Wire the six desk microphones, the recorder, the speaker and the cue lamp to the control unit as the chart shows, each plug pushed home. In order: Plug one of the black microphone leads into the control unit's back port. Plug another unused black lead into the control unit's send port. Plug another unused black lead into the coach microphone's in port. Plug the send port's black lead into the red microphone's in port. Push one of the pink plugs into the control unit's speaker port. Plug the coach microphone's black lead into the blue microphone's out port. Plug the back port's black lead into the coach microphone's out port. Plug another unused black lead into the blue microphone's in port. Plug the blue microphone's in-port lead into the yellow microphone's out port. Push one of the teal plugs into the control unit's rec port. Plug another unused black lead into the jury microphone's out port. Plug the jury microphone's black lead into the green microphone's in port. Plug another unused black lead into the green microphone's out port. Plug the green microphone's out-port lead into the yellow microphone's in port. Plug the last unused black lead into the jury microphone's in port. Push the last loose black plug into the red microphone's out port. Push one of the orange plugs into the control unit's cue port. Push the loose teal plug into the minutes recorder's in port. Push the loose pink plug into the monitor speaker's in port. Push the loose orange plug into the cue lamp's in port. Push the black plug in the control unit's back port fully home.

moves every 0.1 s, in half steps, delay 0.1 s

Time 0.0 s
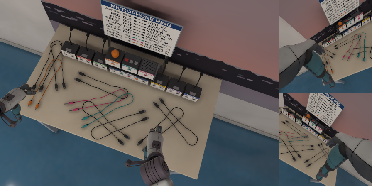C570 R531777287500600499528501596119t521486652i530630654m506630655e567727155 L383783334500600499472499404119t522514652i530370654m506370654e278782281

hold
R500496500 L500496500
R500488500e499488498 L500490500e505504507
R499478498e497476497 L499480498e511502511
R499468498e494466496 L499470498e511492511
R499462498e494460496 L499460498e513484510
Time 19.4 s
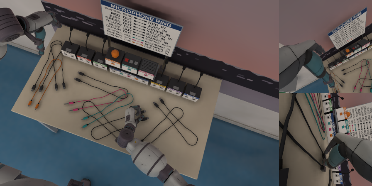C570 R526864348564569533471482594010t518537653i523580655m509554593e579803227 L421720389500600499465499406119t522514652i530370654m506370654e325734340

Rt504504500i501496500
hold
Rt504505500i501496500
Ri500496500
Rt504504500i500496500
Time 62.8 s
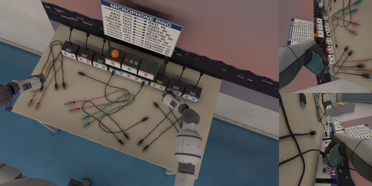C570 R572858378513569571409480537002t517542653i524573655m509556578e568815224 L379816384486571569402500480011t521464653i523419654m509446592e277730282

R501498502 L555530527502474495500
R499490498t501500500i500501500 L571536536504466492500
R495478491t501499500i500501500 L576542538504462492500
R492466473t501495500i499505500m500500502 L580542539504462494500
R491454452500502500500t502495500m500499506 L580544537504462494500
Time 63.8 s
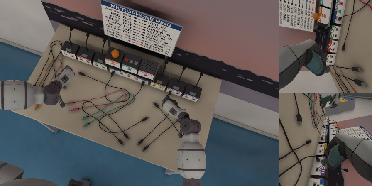C570 R571840358523570567413485546011t520536654i523580655m509555588e580805197 L412836402455571554432512428011t521464653i523419654m509446592e319753333

R515444407498518494500m499500503 L574546539508462497500e626560564
R526448407496520495500 L567548533506466498500e616554549
R536452406493520494500m500500502 L556550526506474498500e599550532
R543452408495520493500m500499502e510448411 L541550519504482499500e576544517
R543458408493522494500 L525556510502488499500e557540509
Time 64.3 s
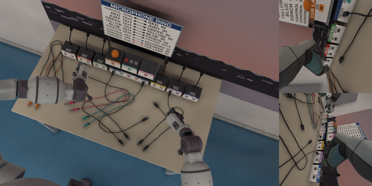C570 R578826333539571559422492561012t521536653i523581655m508555592e586791173 L428848410443570542456517412011t521464653i523419654m509446592e346766344

R541460408493522494500 L514550508502494499500e537532503
R541460415493522492500 L510538505502496499500
R536468429493518494500 L506524504
R526480450494514496500
R517490472497510497500
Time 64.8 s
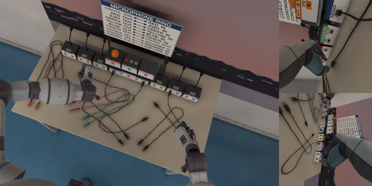C570 R587816311551571548433498574011t521536653i523581655m508554593e584783155 L431858412440570540461518410011t521464653i523419654m509446592e352772345

R509496490
hold
hold
hold
R499500498 L500500500
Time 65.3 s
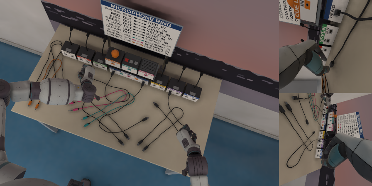C570 R589815309554571546435500576011t521536653i523581655m508554593e583784154 L431858412441570540461518410011t521464653i523419654m509446592e352772345

L500502500
L501504502
L501506502501498502500
L501508502
L501512502500498500500
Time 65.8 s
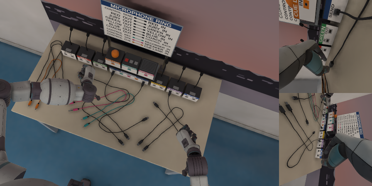C570 R589815309554571546436500576011t521536653i523581655m508554593e583784154 L431859412440569540461518410011t521464653i523419654m509446592e353773345

L501512502
L500510500
L500510500
L500510500
L500510500
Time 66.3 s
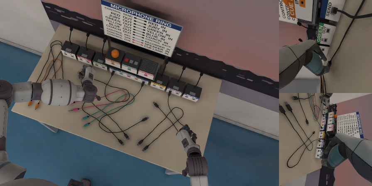C570 R589815309554571546435500576011t521536653i523581655m508554593e583784154 L431862412440569539462518409011t521464653i523419654m509446592e354774344

L500508500
L500508500
L500506500
L500500500
Li500500501
Lt502501501
